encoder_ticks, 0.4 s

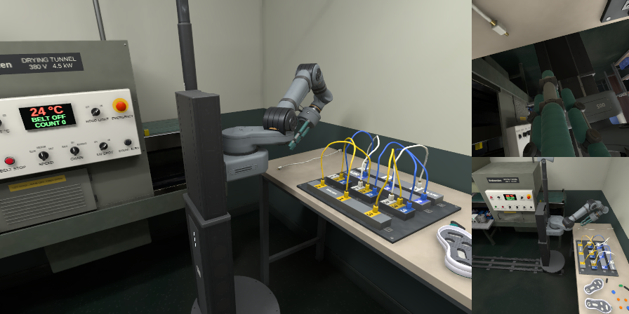R joints 29 -56 51 78 -23 116 -48, 386 112 998, -71 -6 -70, 39 -86 -32, 30. Torso joints 793. Base. Camera -355 -874 1385, 39 86 -34, 90 -43 -5
2377,1409,2630,2931,1788,3367,1502,30,793,0,0,2048

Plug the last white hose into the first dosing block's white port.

2167,1598,2758,2760,1681,3508,1099,30,793,0,0,2048
